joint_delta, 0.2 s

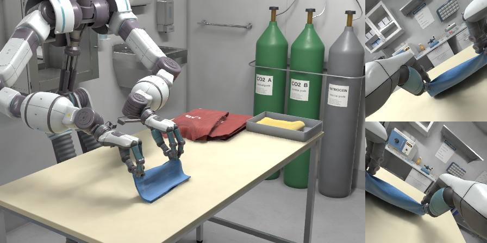R joints 39 57 -32 88 27 -26 37, 807 -499 90, 44 -1 -90, 90 0 44, 0, tips 22 44 154, 31 63 155, 6 63 154. L joints 73 -5 -82 68 -7 -72 84, 805 -297 89, 44 0 -90, -90 0 -44, 0, tips 22 -45 154, 29 -67 156, 6 -62 154. Torso joints 526. Base. Camera 1875 -1728 764, -56 78 -29, 81 58 0

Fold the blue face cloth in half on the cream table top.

Rt502523492i499489495m500495497 L538503446500548497539500t501481494i499516494m500504498
